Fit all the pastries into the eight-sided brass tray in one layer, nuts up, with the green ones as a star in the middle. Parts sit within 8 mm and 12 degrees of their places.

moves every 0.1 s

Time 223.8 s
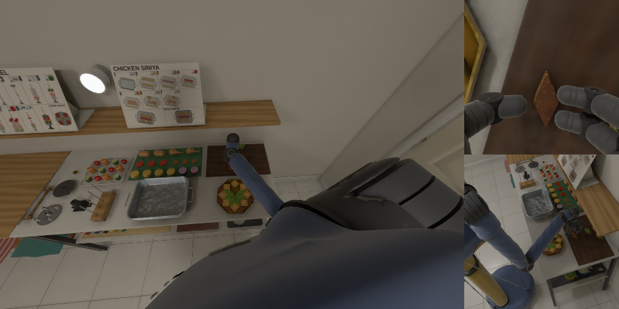C552 R501726404499600499467501594031t500473659i515526660m485526660e563686299 E471552

R500499502
R499499499501499499500
hold
R500499499500500500500
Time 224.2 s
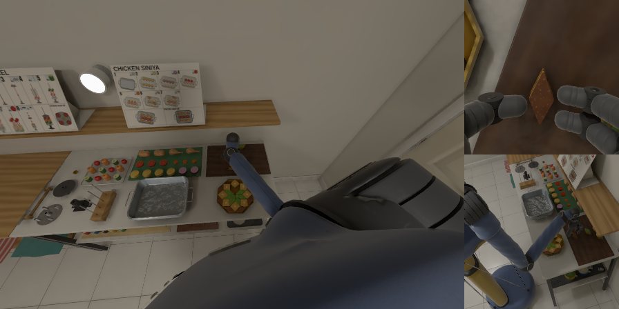C552 R502726406500600500461500592031t500473659i515526660m485526660e562686300 E471552

hold
hold
hold
hold
R499503499
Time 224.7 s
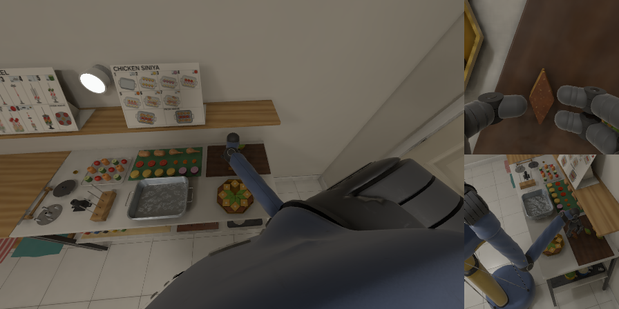C552 R502726406500600500461500592031t500473659i515526660m485526660e562686300 E471552

R499507499
R499505498
R500500498
hold
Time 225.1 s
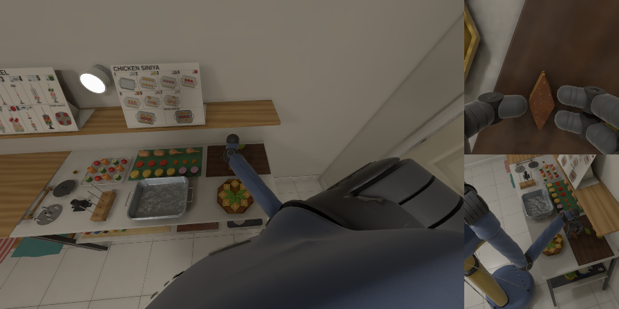C552 R502729406500600500461500592031t500473659i515526660m485526660e561687298 E471552

hold
Rt500505500i500496500m500496500
Rt500506500i500495500m500495500
Ri500495500
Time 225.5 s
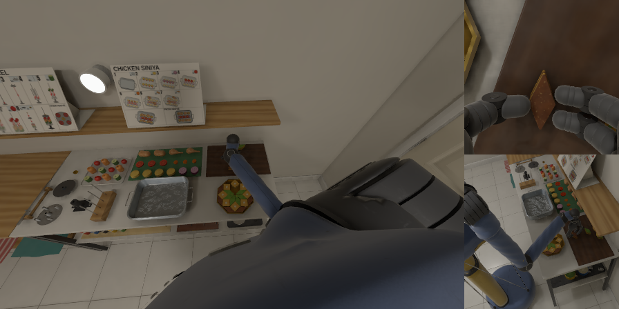C552 R502729406500600500461500592023t500477659i515522660m485523660e561687298 E471552

Rt500503500i500495500m500495500
Rt500502500i500495500m500495500
Rt500497500i500495500m500501500
Rt500500499i500499499m500499499
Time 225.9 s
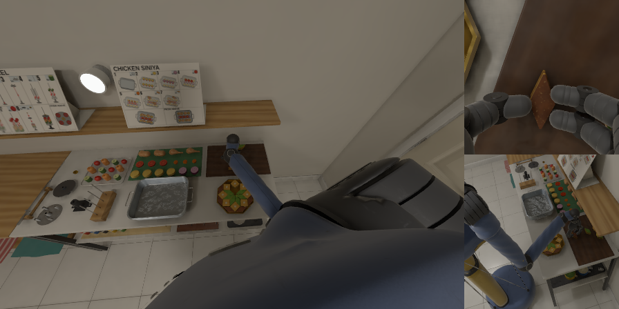C552 R502729406500600500461500592020t500477659i515519661m485520660e561687299 E471552

Rt500502498i500499499m500498499
Rt500505498i500498499m500496499
Rt500503499i500499499m500497499
Ri500498499
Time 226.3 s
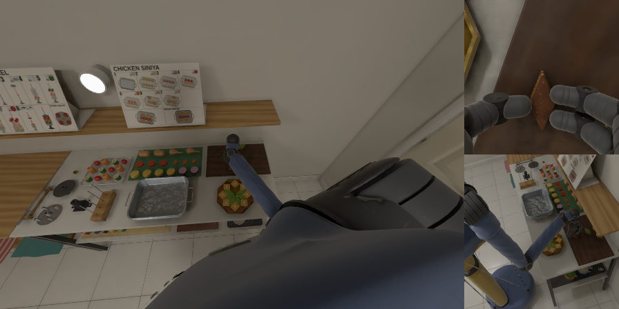C552 R502729406500600500461500592019t500478659i515518660m485520660e561687299 E471552

Rm500497499
R500498499t500503499i500498499
R500495499t500504498i500497499m500496499
R500491498500502500500e505498506
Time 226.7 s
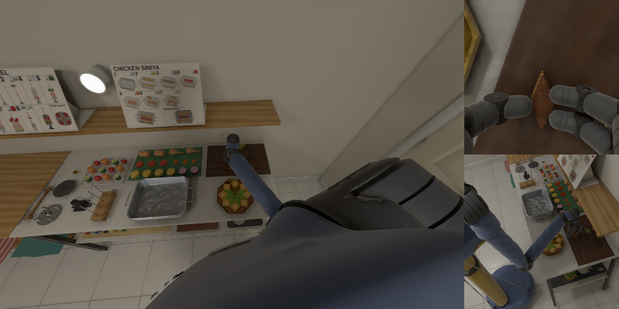C552 R502728406500600500461500592018t500478659i515518660m485520660e561687299 E471552

R503483491500508500500
R506478484500514500500t500504498
R509481478500517500500i500497499m500496498
R510488473500517500500t500505498
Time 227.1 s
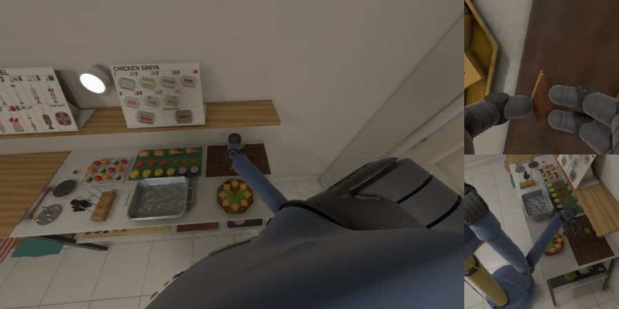C552 R505721399500600501481499598017t500479658i515517660m485519660e571685300 E471552

R511494472499517500500m500495498
R511497472499518500500i500496499
R511499473499518500500t500505498
R511499472499518500500
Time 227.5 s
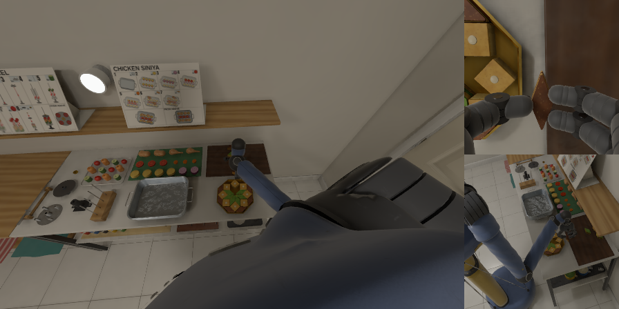C552 R509720388500600500507500600016t500479659i515516660m485518660e582684295 E471552

R511499473500517500500
R511499473500517500500e519498484
R509499478499518500500e514498487
R505499484499517500500e509498491
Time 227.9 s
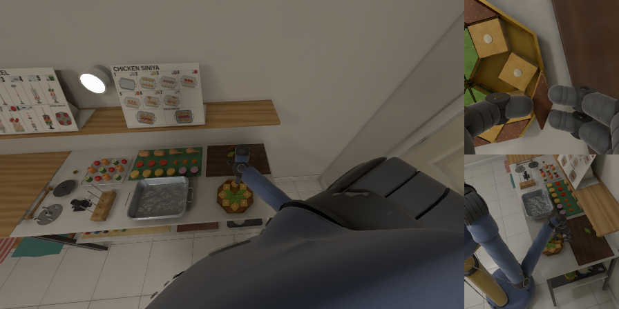C552 R513720378499600500533500594015t500479659i515516660m485518660e590683289 E471552

R502499491500510499500e504499496
Re501500499
R500498499499500500500
hold
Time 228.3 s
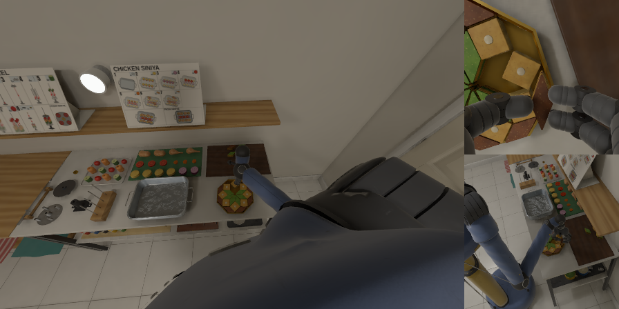C552 R514720377500600500538500592015t500479659i515516660m485518660e592683288 E471552

hold
R499502499501504500500
R499506499501508500500
R499508499
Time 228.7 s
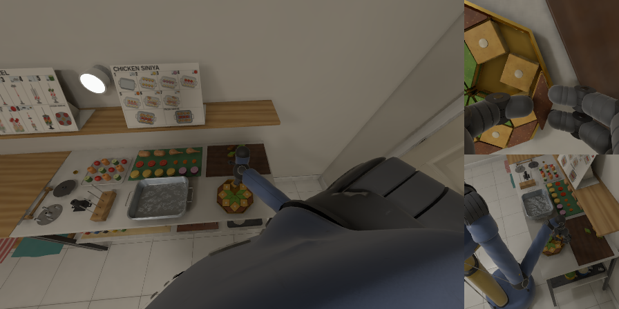C552 R514722377500600500544500590015t500479659i515516660m485518660e592683287 E471552

R499509499500502500500
R499511499
R500512499
R500509498
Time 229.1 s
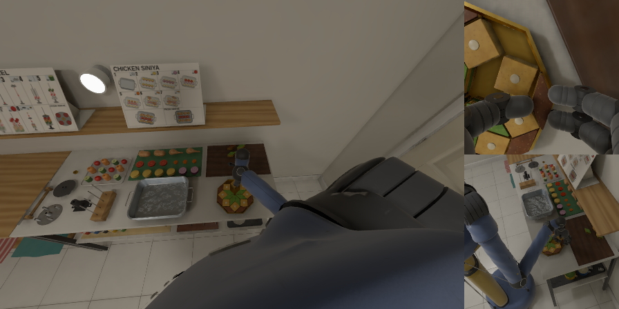C552 R514727377500600500545500589015t500479659i515516660m485518660e589684284 E471552

R500505498
hold
hold
hold
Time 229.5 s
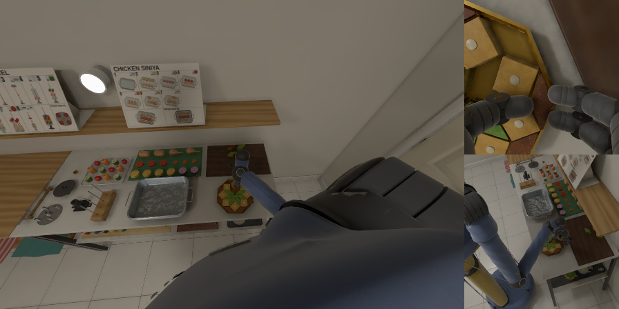C552 R514728377500600500545500589015t500479659i515516660m485518660e588685283 E471552

Rt500502499i500499499m500498499
R500498499t500500501i500501500m500499500
R499497499t500498500i500502500m500502500
R499496499t500497500i500503500m500503500
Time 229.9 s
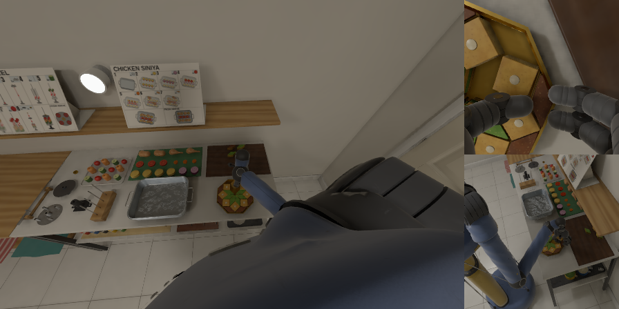C552 R514728377500600500545500589016t500479659i515516660m485518660e588685283 E471552

R500494499t500494499i500508500m500506500
R499492501500499500500t500494500i500509500m500507500
R496490513500493500500t500496500i500507500e494500515
R492489527500486500500
